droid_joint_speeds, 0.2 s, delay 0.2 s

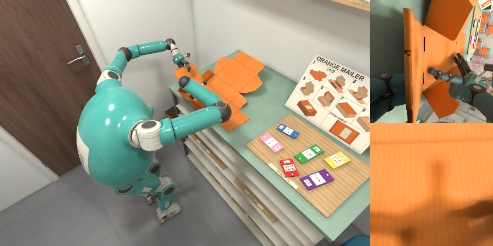R joints 102 38 -75 110 -127 92 4, 517 -4 1, 50 -2 -86, -1 -100 2, 126, tips 0 -102 126, 12 103 128, -12 103 128. L joints 73 74 -46 83 -41 70 -77, 542 199 72, -2 -85 -53, -1 -53 85, 41, tips 0 29 130, 12 -29 130, -12 -29 131. Torso joints 410. Base. Camera -59 -838 979, 29 59 -75, 82 -56 -12

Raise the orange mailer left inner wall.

[0.00, 0.00, 0.00, 0.00, 0.00, 0.00, 0.00, 0.00, 0.000, -0.005, 0.001, 0.000, 0.000, 0.000, 0.000, 0.000, 0.000, 0.21, -0.13, -0.07, 0.22, -0.15, -0.22, 0.38, 0.69, 0.000, 0.000, 0.000, 0.000, 0.000, 0.000, 0.000, 0.000, 0.000, 0.000, 0.000, 0.000, 0.00]
